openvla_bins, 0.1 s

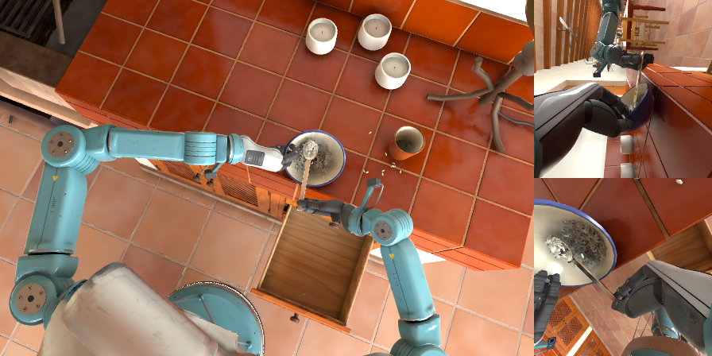R 87 62 959, -97 -18 16, 14 9 99, 0, tips 16 36 124, 22 50 126, 4 49 124. L 47 -69 951, 54 -32 78, -82 -43 39, 0, tips 17 -42 123, 23 -55 124, 4 -56 125. Camera 1857, -1 -26 -97

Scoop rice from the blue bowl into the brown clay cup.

128 128 126 130 127 127 0 128 128 128 128 128 128 128 128 128 128 128 128 128 128 128 0 128 128 128 128 128 128 128 128 128
